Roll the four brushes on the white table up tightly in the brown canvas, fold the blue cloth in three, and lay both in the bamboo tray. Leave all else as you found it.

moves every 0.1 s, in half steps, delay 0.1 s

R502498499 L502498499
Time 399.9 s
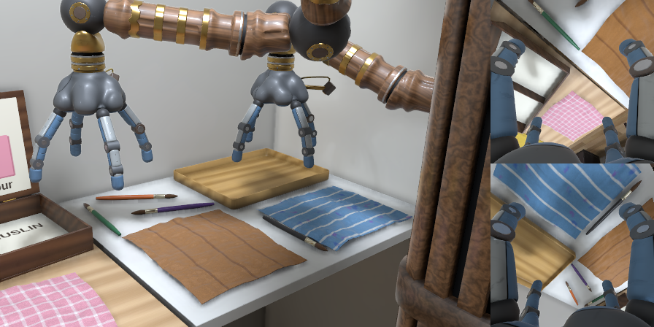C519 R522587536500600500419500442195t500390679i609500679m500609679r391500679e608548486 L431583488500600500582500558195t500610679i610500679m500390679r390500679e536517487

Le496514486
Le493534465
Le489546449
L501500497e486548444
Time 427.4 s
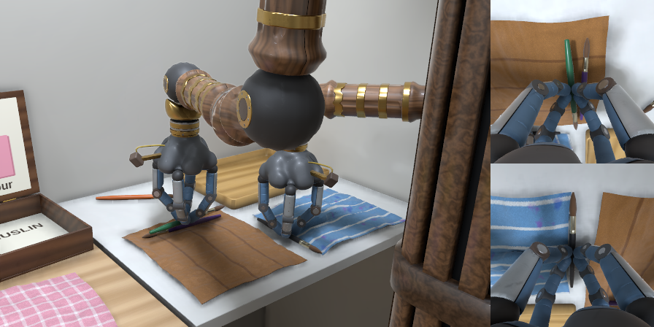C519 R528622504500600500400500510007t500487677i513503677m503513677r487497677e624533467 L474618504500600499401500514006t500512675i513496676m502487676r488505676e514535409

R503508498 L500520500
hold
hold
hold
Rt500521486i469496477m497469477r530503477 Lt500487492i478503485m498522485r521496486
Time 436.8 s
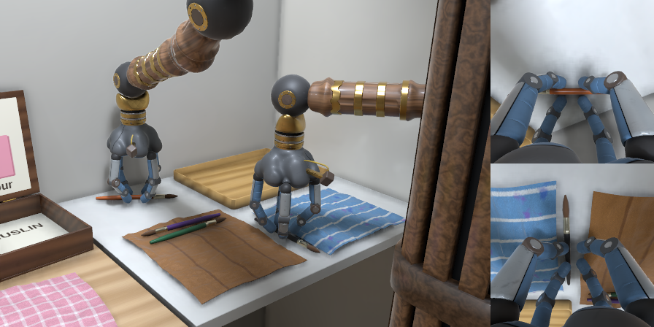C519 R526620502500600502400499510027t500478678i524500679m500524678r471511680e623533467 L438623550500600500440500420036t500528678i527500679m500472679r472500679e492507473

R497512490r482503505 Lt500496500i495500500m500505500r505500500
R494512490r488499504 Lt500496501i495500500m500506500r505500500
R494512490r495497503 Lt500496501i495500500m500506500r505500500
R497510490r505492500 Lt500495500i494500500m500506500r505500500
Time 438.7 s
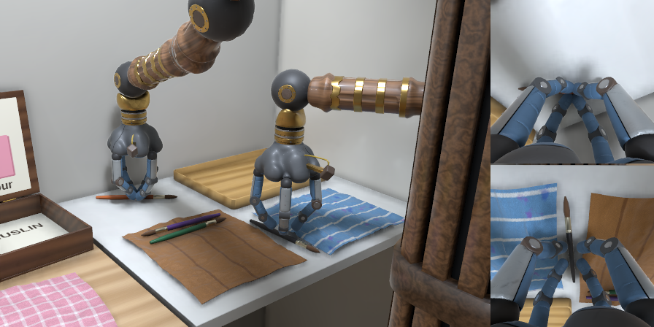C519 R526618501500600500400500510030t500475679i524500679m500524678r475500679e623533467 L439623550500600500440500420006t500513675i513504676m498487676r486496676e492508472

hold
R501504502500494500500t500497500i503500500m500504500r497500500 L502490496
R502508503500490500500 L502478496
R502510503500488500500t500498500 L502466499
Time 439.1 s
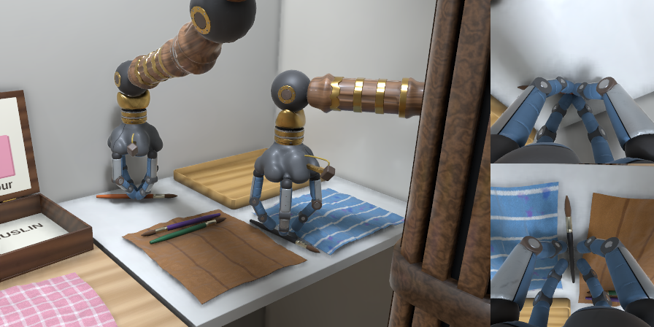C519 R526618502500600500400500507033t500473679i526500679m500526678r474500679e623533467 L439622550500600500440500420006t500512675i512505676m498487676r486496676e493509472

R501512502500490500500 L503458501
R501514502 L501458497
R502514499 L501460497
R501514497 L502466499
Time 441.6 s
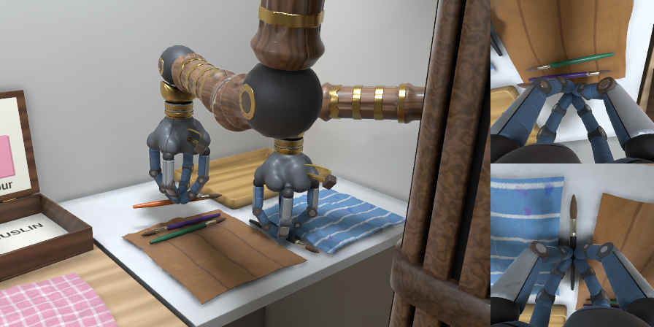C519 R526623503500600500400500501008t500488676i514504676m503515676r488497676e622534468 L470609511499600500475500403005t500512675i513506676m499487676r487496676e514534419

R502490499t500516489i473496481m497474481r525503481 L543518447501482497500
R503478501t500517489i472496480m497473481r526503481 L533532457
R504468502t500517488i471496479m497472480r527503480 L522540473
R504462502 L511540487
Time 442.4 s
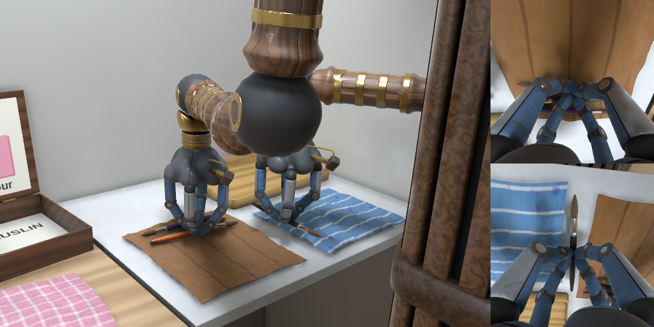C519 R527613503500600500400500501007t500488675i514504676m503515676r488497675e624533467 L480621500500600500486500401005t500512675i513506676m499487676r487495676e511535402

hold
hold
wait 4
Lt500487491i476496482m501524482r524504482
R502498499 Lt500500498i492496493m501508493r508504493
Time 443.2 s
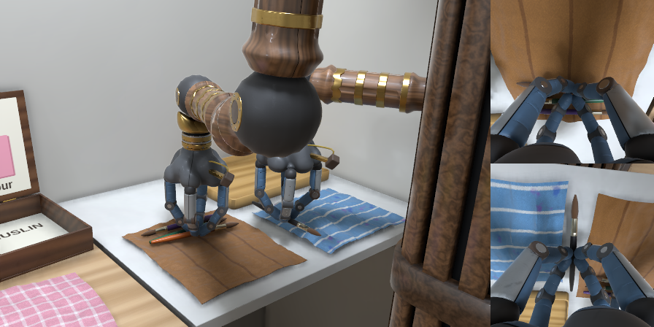C519 R527613503500600500400500501007t500488675i514504676m503515676r488497675e624533467 L480622500500600500486500401005t500512674i513506676m499488676r487495676e512535402

Lt500515503i512496501m501488501r488504501
Lt500519504i519496503m501480503r481504503
Li520496504m501479504
R501498497 Lt500507502i511497503m500488503
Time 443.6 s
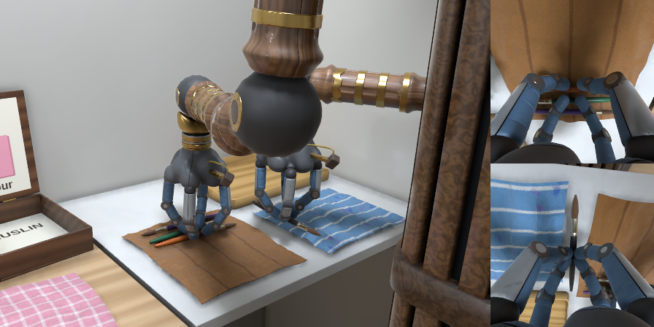C519 R527613503500600500400500501007t500488675i514504676m503515676r488497675e624533467 L480622500500600500486500401034t500528678i526502677m500474677r474499677e512535402

Lm500496501r495501502
Lm500500501
Rt500517489i472494480r527504480 L500488500
L502472499i499500500
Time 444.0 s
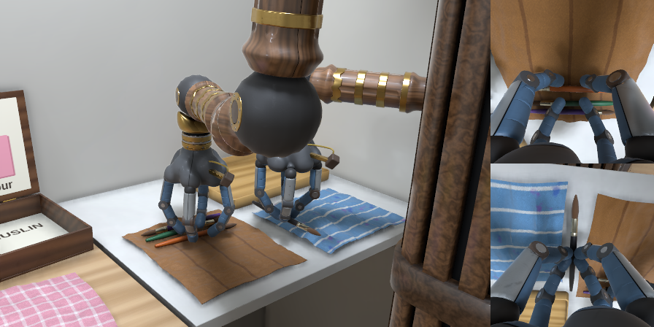C519 R527613503500600500400500501007t500488675i514504676m503514676r488497675e624533467 L480621500500600500486500401045t500532679i533500679m500467679r468500679e512535402

R496498498500494500500 L499452494
R486498496500484500500 L493434488
R468498493501468502500 L478434474e489498481
R453496491501454502500 L455452450497498499500e484498468
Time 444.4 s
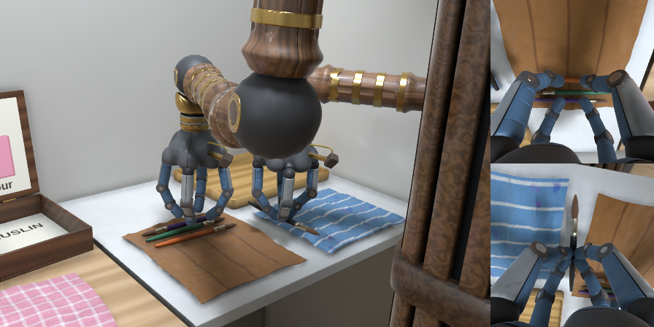C519 R524613503500600500400500493007t500488675i514504676m503514676r488497675e623534468 L478610499500600501486501401045t500532679i532500679m500468679r467500679e511535400

R440494489500444500500 L437470432
R435492487500438500500 L429482426500498500500
R434492486500434500500 L429486426500498500500
R434492486500434500500 L430484425500498500500
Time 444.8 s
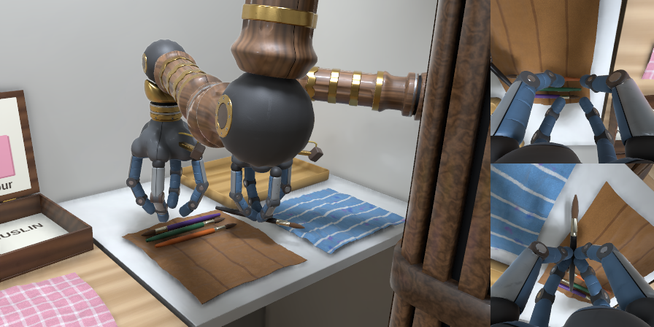C519 R511612500500600500413500451007t500488675i514504676m503514675r488497675e614535475 L464604484500600500487500401045t500532679i532500679m500468679r467500679e508534391

R433492488500434500500 L432484424
R433492488500434500500 L432484424498498501500e491492466
R440492489499434503500 L431484427498498501500e492494470
R451494492499434503500 L436486431500498500500e496494477
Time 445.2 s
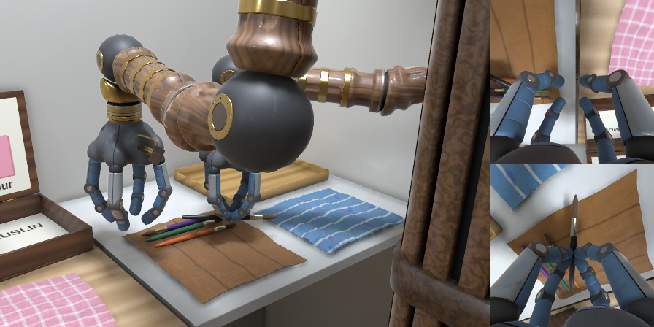C519 R496611497501600500448501415007t500488675i514504676m503514675r488497675e600535482 L449600468500600500489500401045t500532679i532500679m500468679r467500679e506532382

R460500491500442500500 L448488443e498496485
R460510491500458500500 L464490458
R466524494499474503500 L479494475
R477536497i472493480m496473481r527505480 L491496489
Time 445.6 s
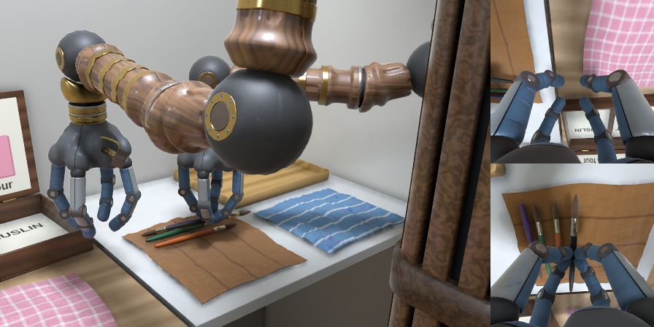C519 R486612495501600500484501401007t500488675i514504676m503514675r488497675e590533486 L439598457501600501489501401045t500532679i532500679m500468679r467500679e506531377

R489542497
R499538498
R502526499
hold
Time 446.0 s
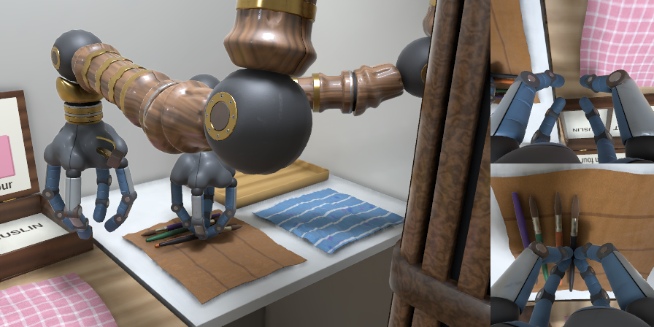C519 R483621495500600500486500401007t500488675i514504676m503514675r488497675e586532488 L438598456500600500489500401045t500532679i532500679m500468679r467500679e506531377

R503500501500500500500
R503498501
hold
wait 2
R504498500 L505498501
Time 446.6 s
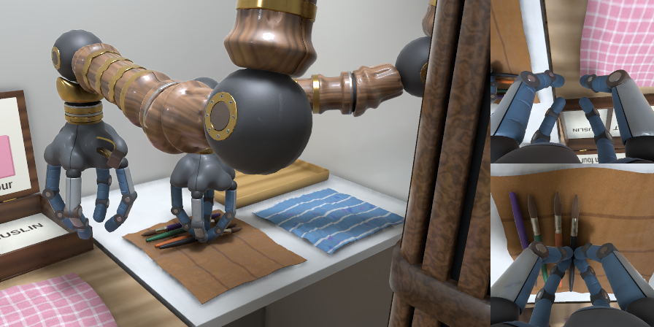C519 R483622495500600500486500401007t500488675i514504676m503514675r488497675e586532488 L438598456500600500489500401045t500532679i532500679m500468679r467500679e506531377

hold
R503498501
Ri472492479r527506480
hold
Rt500513492i478496485m497479486r521504486 L501498502t500502500i503500500m500498500r498500500
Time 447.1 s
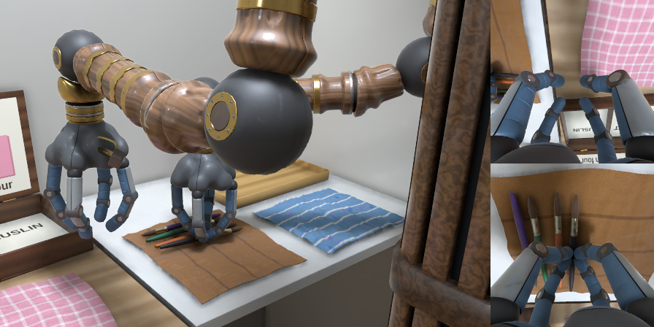C519 R484622495500600500486500401007t500488675i514504676m503514675r488497675e586532488 L438598456500600500489500401045t500532679i532500679m500468679r467500679e506531377

Rt500504498i492498496m499493496r507502496 L505500513500508500500t500508500i508500500m500493500r493500500
R503494501t500499500i501500500m500501500r499500500 L511502531500520500500t500507500
R503480501t500499500i501500500m500501500r499500500 L515506554498536501500
R503462501t500494501i505499501m500505501r494501501 L519508572499548503500
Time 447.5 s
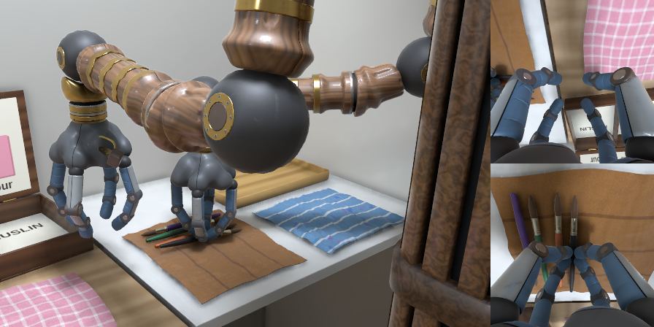C519 R484621495500600500486500401009t500487676i515504676m503516676r487497676e586532488 L439599461500600500479500402058t500539679i539500679m500462679r462500679e505532379

R507440508t500487502i512498502m499512502r487502502 L523510584501556502500
R512430521500504500500t500481502i517497501m498518502r481502502 L524510588500560500500
R520446542500524500500t500480502i519498501m498520502r480502502 L523510586500558500500
R530468563500548500500i514498501m499513501 L522508577501554502500
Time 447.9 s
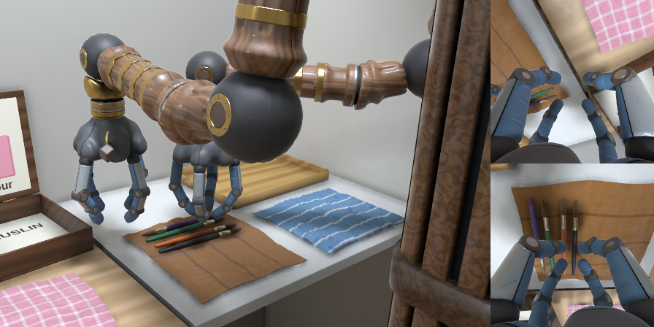C519 R485608498499600500483500402039t500470678i528501678m501529678r472499678e589533487 L443601479501600500440500420059t500539679i540500679m500461679r461500679e505534394

R536482581499560498500m499507501r492501501 L518506559501542502500
R539488591499562498500 L513504539501526502500
R540490592500560500500 L507500519501512502500
R539490586502556499500i501500500 L502498503501504502500
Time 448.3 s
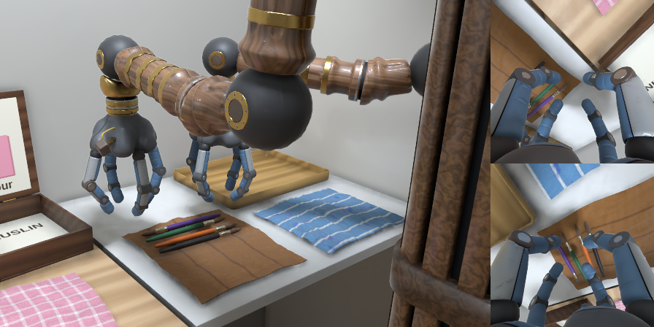C519 R492604517499600500442499419059t500461679i539500679m500539679r461500679e592533488 L446603491501600500421500439059t500539679i540500679m500461679r460500679e510535408

R529490566502544499500 L501498497
R519492544502530499500
R511496523502516499500
hold
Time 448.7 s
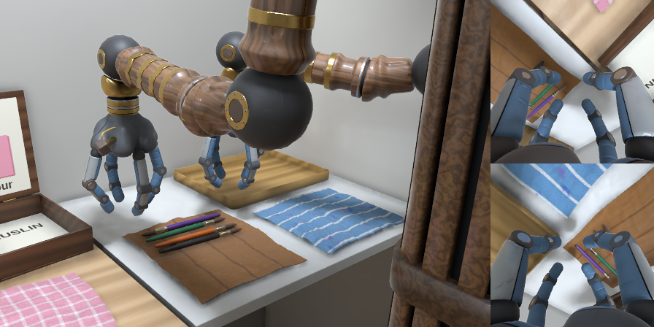C519 R498603530500600500421500439059t500461679i540500679m500539679r461500679e594533489 L446603491500600500420500440059t500539679i540500679m500461679r460500679e510535409

R502500499500500500500
hold
Lt500501500i501500500m500499500r499500500
Lt500510503i515500504m500489503r484500504
Lt500529506i548500505m500467506r448500504
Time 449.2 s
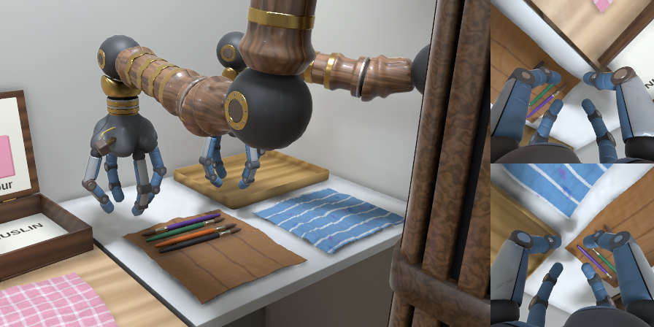C519 R498603530500600500420500440059t500461679i540500679m500539679r461500679e594533489 L446603491500600500420500440061t500540679i541500679m500460679r460500680e510535409

Lt500550504i579500494m500446503r418500491
Lt500556496i583500477m500444496r419500477
Lt500537494i556500475m500462493r454500481
Lt500518496i527500482r480500488
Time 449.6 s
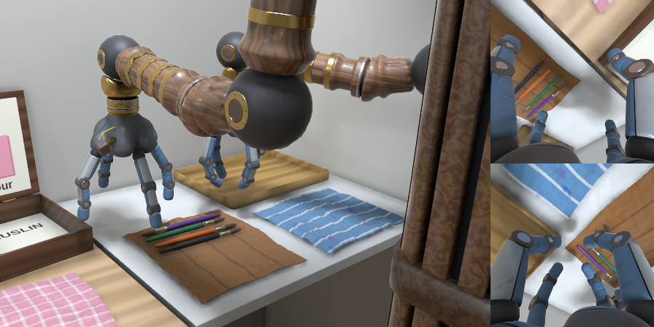C519 R498603530500600500420500440059t500461679i540500679m500539679r461500679e594533489 L446603491500600500420500440178t500599682i628500671m500402682r372500671e510535409

Lt500508498i511500491m500493498r489500492
Lt500504499
Lt500501499r493500494
Rt500499500i501500500m500501500r499500500 Lt500499500
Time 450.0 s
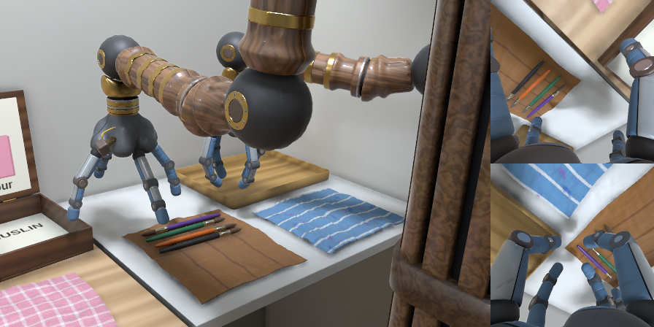C519 R498603530500600500420500440059t500461679i540500679m500539679r461500679e594533489 L446603491500600500420500440195t500611679i645500658m500390679r358500660e510535409

Rt500489503i515500504m500511503r484500504 Lr497500498
Rt500471506i548500506m500533506r452500506
Rt500450504i579500494m500550503r421500494
Rt500444497i583500477m500556497r417500477
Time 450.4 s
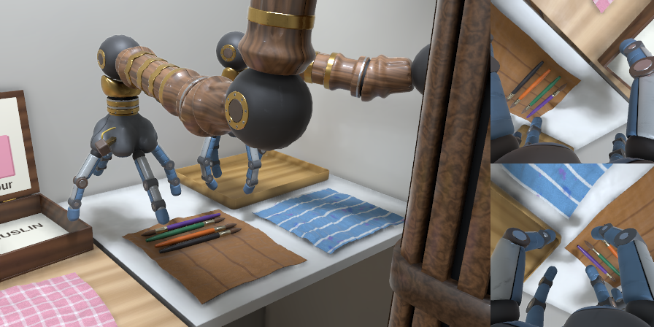C519 R498603530500600500420500440102t500439684i572500686m500561684r428500686e594533489 L446603491500600500420500440195t500610679i645500658m500390679r353500657e510535409

Rt500464495i556500475m500540494r444500475
Rt500482495m500521495r473500483
Rt500492497i512500491r488500491
hold
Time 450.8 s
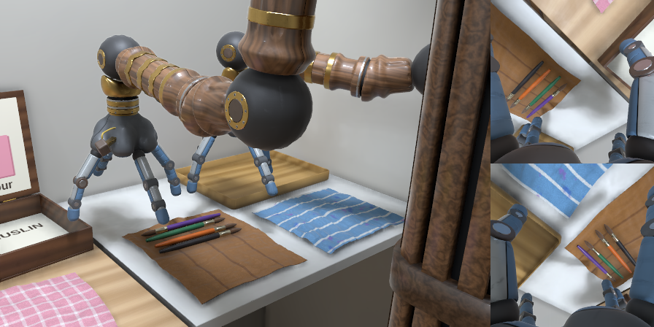C519 R498603530500600500420500440195t500392680i642500661m500609680r358500661e594533489 L446603491500600500420500440195t500610679i645500658m500390679r354500657e510535409

Rt500498500
Rt500508501m500497500 Lt500497500m500503500
R500500500t500515501m500492500 L503500501t500491500m500509500
Rt500512500m500489500 Lt500488500m500511500
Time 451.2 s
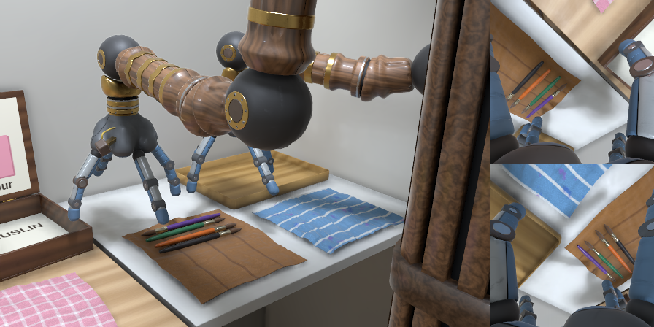C519 R498603530500600500420500440194t500394680i644500659m500607679r355500659e594533489 L446603491500600500420500440195t500608679i645500658m500392679r354500657e510535409

R497500499t500508499m500490499 L504500502t500490500m500511500
R497502499t500505499m500490499 L505502504t500493500m500511500
R496502498t500505500m500489500 L505502504t500495500m500511500
R496504498t500505500m500488500 L505502504t500495500m500511500
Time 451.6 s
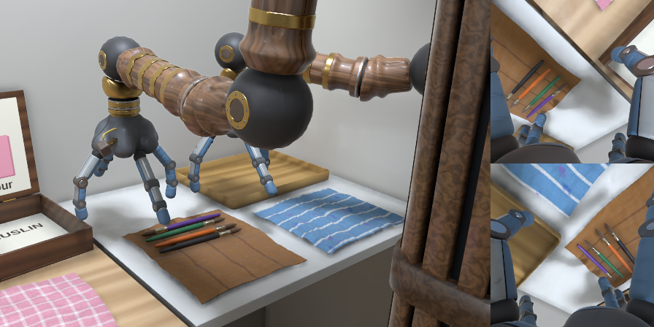C519 R497604530500600500420500440167t500406679i644500659m500593679r355500659e593533490 L446604492500600500420500440167t500595679i645500658m500408679r354500657e510535409

R495504499t500507500m500488500 L506504506t500494500m500511500
R495504499t500507500m500488500 L506504506t500493500m500511500
R492504498t500508500m500488500 L505504509t500492500m500511500
R492506498t500507500m500488500 L505506509t500492500m500511500
